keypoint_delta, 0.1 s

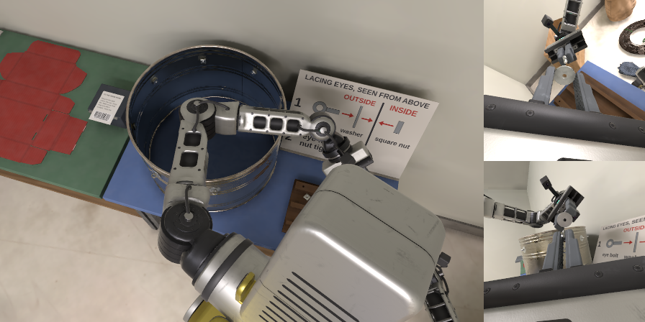R 369 901 243, -60 -50 63, 73 0 69, 6. L 318 857 299, 61 49 -63, -77 57 -30, 30. Base. Camera 1117, 1 91 41, 100 -1 0

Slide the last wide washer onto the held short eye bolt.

R500500500504500504495500495 L506505493523483509476518491 B500500500
